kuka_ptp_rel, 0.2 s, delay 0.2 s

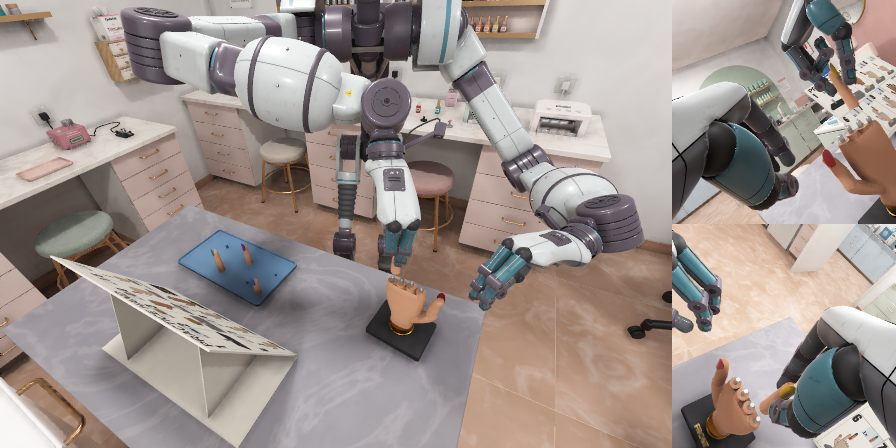R joints 118 24 -105 109 54 -73 89, 701 84 243, 2 0 -100, 100 9 2, 3, tips 22 41 153, 24 73 155, 9 56 78. L joints 40 36 -7 95 101 -57 -57, 748 240 193, 35 -57 -74, -40 63 -67, 10, tips 22 -43 153, 30 -73 155, 6 -73 155. Torso joints 500. Base. Camera 1125 47 646, -77 -13 -62, -13 99 -6

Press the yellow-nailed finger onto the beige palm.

R: PTP_REL {A1 0.25, A2 -3.83, A3 0.85, A4 -3.66, A5 2.18, A6 -5.72, A7 6.18}
R: GRIP(0.0)
L: PTP_REL {A1 0.21, A2 0.08, A3 0.02, A4 0.17, A5 -0.04, A6 0.01, A7 0.22}
L: GRIP(10.0)
SET_torso({t1 -1.4})
